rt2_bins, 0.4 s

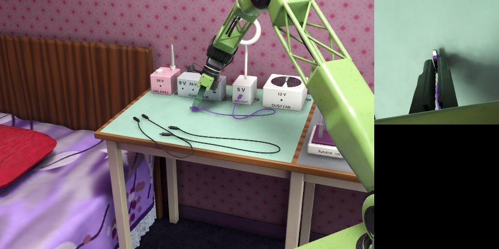R 1004 36 21, 5 45 -89, 81 -54 -23, 7. Camera -455 729 737, 82 -37 -44, -42 -90 -3

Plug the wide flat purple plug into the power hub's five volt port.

0 136 119 144 87 90 79 255
